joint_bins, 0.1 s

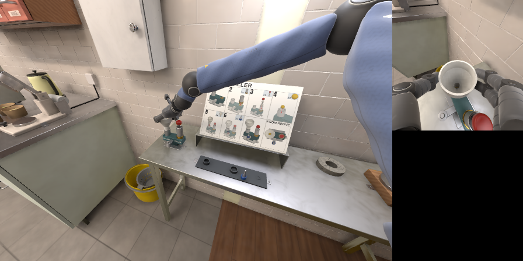R joints 119 12 -115 108 -33 -18 -129, 804 261 183, 54 54 -64, 70 -71 0, 71, tips 0 -47 176, 15 46 178, -15 46 177. Torso joints 644. Camera 141 6 565, 82 9 -57, 11 -99 0

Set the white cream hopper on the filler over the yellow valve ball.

129 128 128 128 127 128 128 94 128 128 128 128 128 128 128 128 128 128
